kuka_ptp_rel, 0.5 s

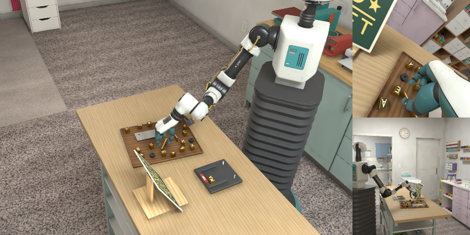R joints 13 26 93 -2 -82 50, 480 -462 72, 0 0 -100, 63 -78 0, 17, tips 15 24 125, 15 70 125, 6 43 74, -10 40 66, -21 39 60. Torso joints 433. Base. Camera 1660 17 1204, -74 -27 -61, -37 93 4

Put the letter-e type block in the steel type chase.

PTP_REL {A1 0.13, A2 -0.04, A3 -0.23, A4 -0.01, A5 0.09, A6 -0.07}
GRIP(17.7)
